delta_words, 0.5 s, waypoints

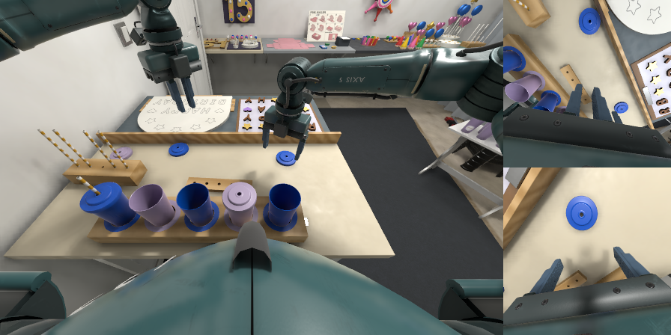R 90 344 383, -1 100 0, 87 1 -50, 94. L -168 212 407, 1 100 0, 70 -1 71, 19. Base. Head 0 48. Camera 1296, 0 74 67, 100 0 0

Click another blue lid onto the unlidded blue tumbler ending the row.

R right 39 down 38 away 62 tipaway 0 L right 0 B500500500 E501500
